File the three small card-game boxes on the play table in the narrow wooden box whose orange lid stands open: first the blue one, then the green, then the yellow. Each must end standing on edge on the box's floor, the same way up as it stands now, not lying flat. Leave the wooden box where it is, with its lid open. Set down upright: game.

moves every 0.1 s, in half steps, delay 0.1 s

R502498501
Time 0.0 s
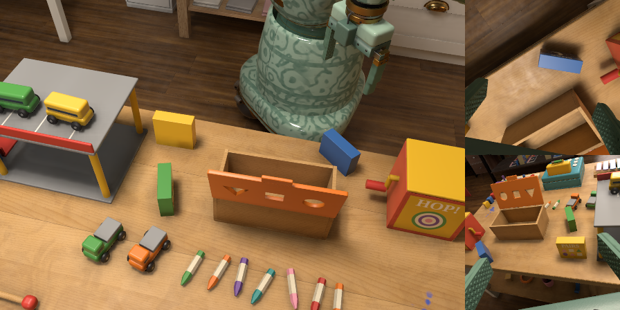C550 R472613480516539409401508487110e425584590 L559639418500600500551500414110e627600435

R502492501 L502492501e506482502
R503476503499500502500e510466504 L503476503499500502500e510452504
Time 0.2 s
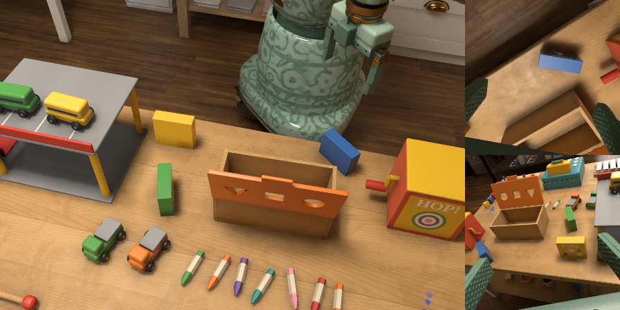C550 R472612480516539409401508487110e425584590 L559639418500600501551501414110e628599436

R503460503e518440507 L503462503e511432502
R503456503e522432508 L502456501e507432495
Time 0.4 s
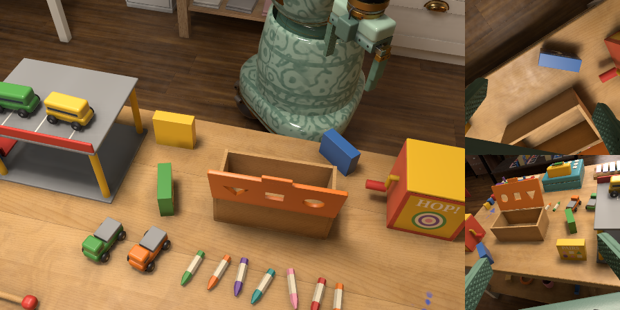C550 R472608480515538409401507486110e427577591 L559634419499600500551500414110e629592436

R500466500e520440507 L500464500e504444493
R498482499501500498500e514454502 L497480500501500498500e501464493
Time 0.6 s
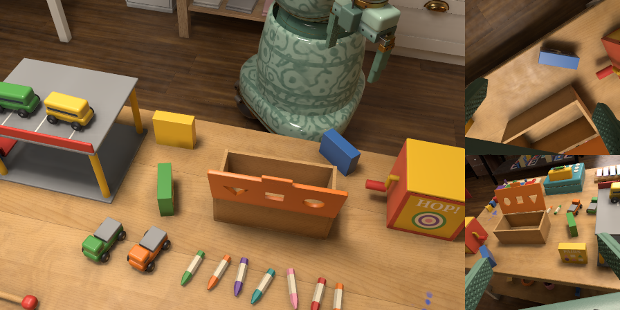C550 R472604480515538409401508486110e429570592 L559630419499600500551500414110e629585435

R497498500e507476498
hold
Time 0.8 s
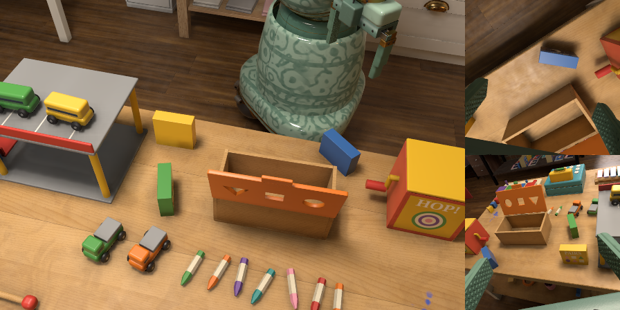C550 R472604480516539409401508486110e430568592 L559630419500600500551500414110e629583434

R500496500 L500498500
hold
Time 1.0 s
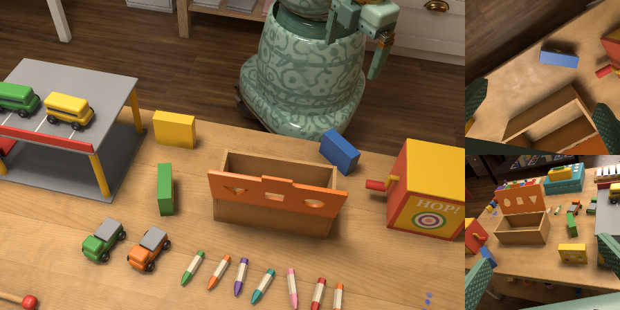C550 R472604480516539409401508486110e430567592 L559630418500600500551500414110e629583434

hold
hold
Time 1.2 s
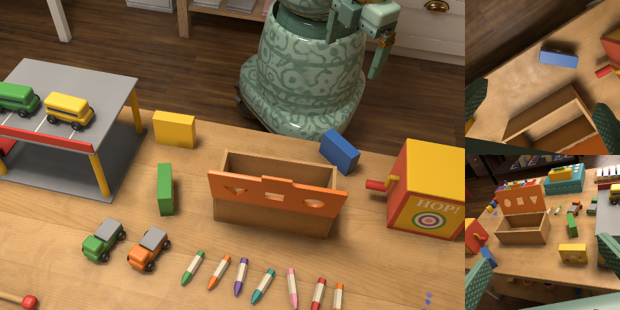C550 R472603480516539409401508486110e430567592 L559630418500600500551500414110e629584434

L503502497500504500500
L504510493498512499500
L505518488497522497500e495522496
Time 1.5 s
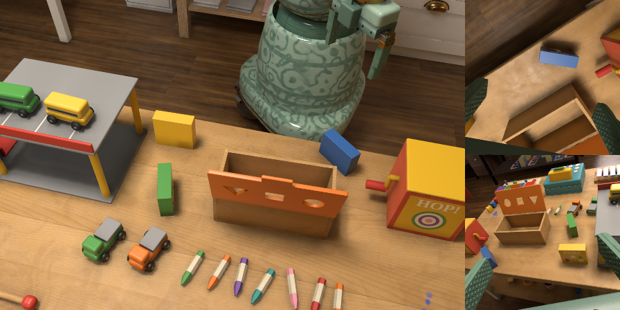C550 R472603480516539409401508486110e430567592 L559630418500600500549500413110e629584434

L504524483495530496500e492534493
L504530477494536495500e492534493
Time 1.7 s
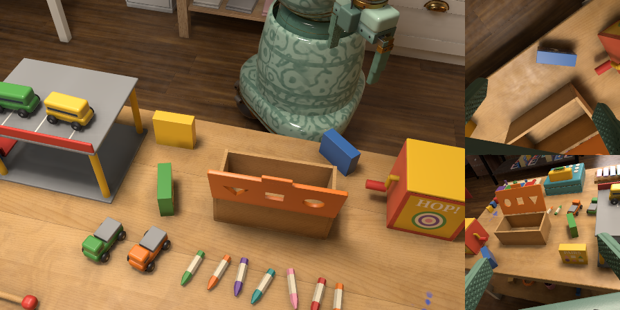C550 R472603480516539409401508486110e430567592 L559633416501600499541499409110e628588434

L504536474492544491500e489536491
L504538471492552488500e485540487
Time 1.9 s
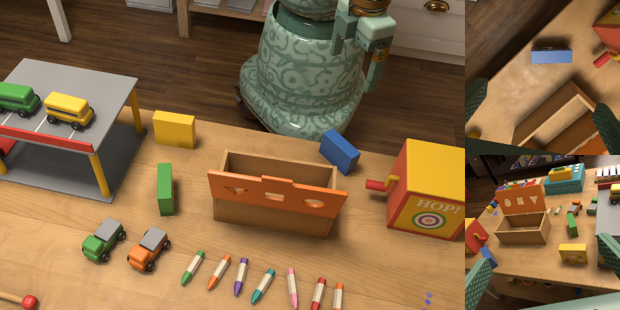C550 R472603480516539409401508486110e430567592 L560636414503600496527496404110e627591433

Re500502500 L499540470493558486500e482542487
L496538470493560483500e476540485
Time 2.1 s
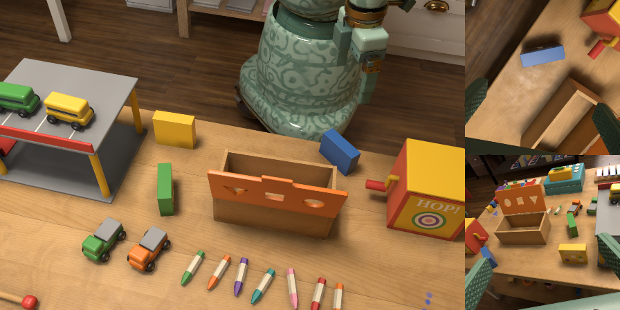C550 R472603480516539409401508486110e430567592 L560641410507599493506492400110e625596431

L495538469491562479500e475538483
L492534469491564479500e473534485
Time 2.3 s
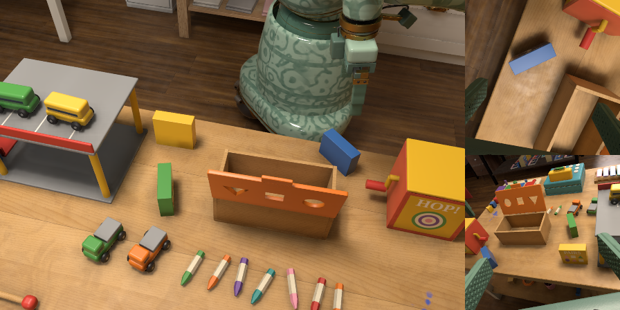C550 R472603480516539409401508486110e430567592 L559645407511599488482490402110e622600430

L489530470493562478500e473534485
L488524471492560475500e472528484
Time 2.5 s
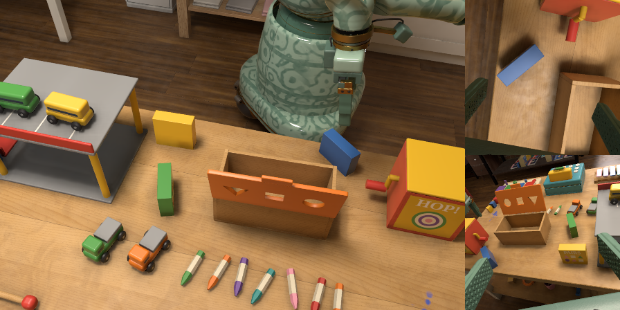C550 R472603480516539409401508486110e430567592 L558649404516597482458490410110e619604428

L487518473491554477500e473522485
L488512477493548478500e476518488
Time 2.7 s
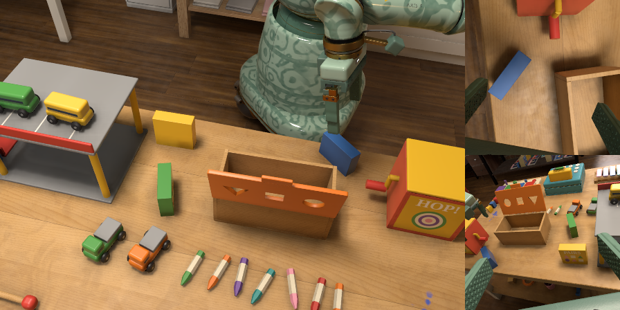C550 R472603480516539409401508487110e430567592 L557651400520595475439492421110e616606426

L490508478496540480500e478514489
L493504483495530485500e487510494
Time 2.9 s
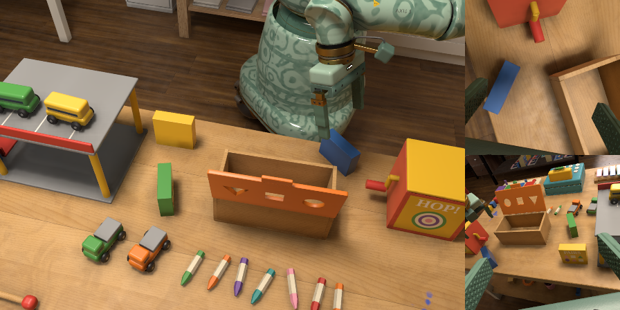C550 R472603480516539409401508486110e430567592 L555653397524592468423497436110e614607425

L495502490495520490500e490508496
L495500496498510496500e494504498
